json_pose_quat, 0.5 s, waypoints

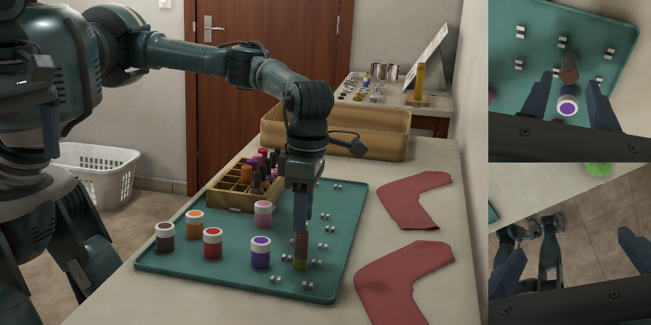R 310 -301 270, 0 0 -100, 0 -100 0, 110. L 572 57 103, 0 0 -100, 18 -98 0, 40. Base. Camera 886 -786 520, -43 84 -33, 89 46 2
{"right": {"position": [0.310, -0.301, 0.270], "rotation": [0.000, -1.000, 0.000, 0.000], "gripper": 0.110}, "left": {"position": [0.572, 0.057, 0.103], "rotation": [0.000, -0.996, -0.088, 0.002], "gripper": 0.040}, "base": [0.000, 0.000, 0.000]}

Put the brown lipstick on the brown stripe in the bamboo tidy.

{"left": {"position": [0.573, 0.057, 0.069], "rotation": [0.002, -0.996, -0.088, 0.000], "gripper": 0.019}}
